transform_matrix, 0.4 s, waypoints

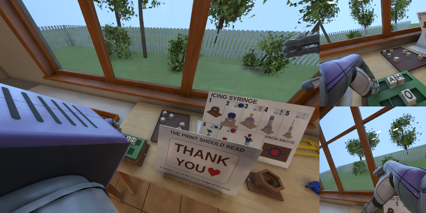R 428 -34 492, -11 85 -52, 89 32 33, 96, tips 15 -12 123, 21 106 124, 4 106 125, -13 107 122. L 227 423 88, 28 -38 -88, -93 -34 -15, 9, tips 15 -30 124, 15 -62 126, 7 -45 63, -10 -43 56. Base. Camera 99 51 559, 60 46 -65, 61 -79 0
right matrix: -0.443 0.890 -0.110 0.428 0.429 0.318 0.845 -0.034 0.787 0.327 -0.523 0.492; gripper: 0.096; thumb: 0.015 -0.012 0.123; index: 0.021 0.106 0.124; middle: 0.004 0.106 0.125; ring: -0.013 0.107 0.122
left matrix: 0.239 -0.931 0.276 0.227 -0.860 -0.335 -0.384 0.423 0.450 -0.145 -0.881 0.088; gripper: 0.009; thumb: 0.015 -0.030 0.124; index: 0.015 -0.062 0.126; middle: 0.007 -0.045 0.063; ring: -0.010 -0.043 0.056
base: 0.000 0.000 0.000

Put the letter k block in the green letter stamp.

left matrix: 0.239 -0.931 0.277 0.225 -0.866 -0.333 -0.373 0.420 0.440 -0.151 -0.885 0.084; gripper: 0.000; thumb: 0.019 -0.060 0.112; index: 0.021 -0.032 0.111; middle: 0.006 -0.045 0.062
